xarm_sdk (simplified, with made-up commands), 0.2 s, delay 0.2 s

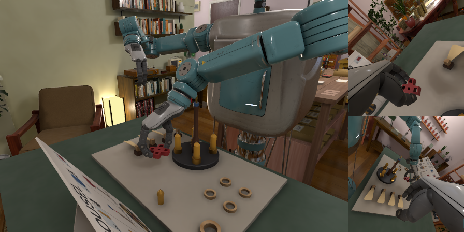R 407 -268 230, 0 0 -100, 42 91 0, 35, tips 15 22 124, 21 72 125, 4 72 125. L 541 -9 93, 0 0 -100, -98 22 0, 36, tips 16 -21 124, 23 -72 125, 6 -72 125. Base. Camera 842 393 382, -63 -69 -36, -74 68 -2
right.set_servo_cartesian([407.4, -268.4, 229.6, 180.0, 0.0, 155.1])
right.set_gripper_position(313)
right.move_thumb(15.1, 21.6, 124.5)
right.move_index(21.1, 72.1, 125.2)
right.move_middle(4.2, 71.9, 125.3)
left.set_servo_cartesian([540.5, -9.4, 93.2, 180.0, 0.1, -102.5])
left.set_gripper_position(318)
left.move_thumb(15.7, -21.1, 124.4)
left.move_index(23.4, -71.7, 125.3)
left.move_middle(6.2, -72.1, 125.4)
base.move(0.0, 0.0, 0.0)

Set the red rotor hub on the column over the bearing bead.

right.set_servo_cartesian([407.4, -268.3, 229.8, 180.0, 0.1, 155.0])
right.set_gripper_position(314)
right.move_thumb(15.2, 21.3, 124.5)
right.move_index(21.0, 71.3, 125.6)
right.move_middle(4.2, 72.1, 125.3)
left.set_servo_cartesian([522.7, -33.1, 178.7, 180.1, 0.0, -106.7])
left.set_gripper_position(189)
left.move_thumb(16.6, -31.7, 122.3)
left.move_index(23.3, -67.7, 124.4)
left.move_middle(6.1, -67.7, 124.1)
